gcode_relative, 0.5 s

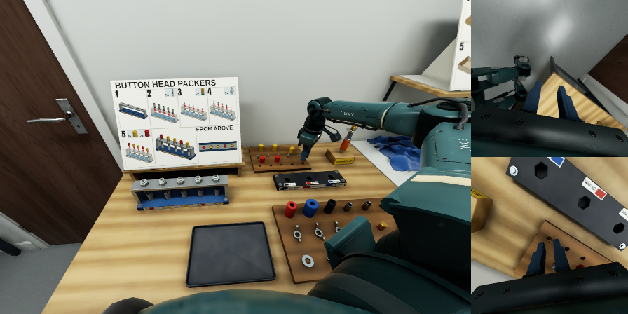R 432 -565 53, -1 -1 -100, -34 94 -1, 16. L 329 330 238, 1 1 -100, 100 0 1, 29. Base. Head -30 39. Camera 103 -43 493, 67 -39 -63, -51 -86 0

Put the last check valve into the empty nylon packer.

T1 G91 G1 X0.3 Y-0.1 Z-17.4
